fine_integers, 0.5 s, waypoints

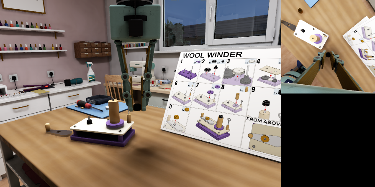R 622 -41 138, -1 2 -100, 54 -84 -2, 21. Base. Camera 208 -296 270, 84 49 -22, 50 -87 -4
62158,-4124,13754,-29954,-8690,20,2072,0,0,0

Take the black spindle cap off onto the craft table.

60338,-15782,6268,-31398,-1012,24,14,-15,8,-1
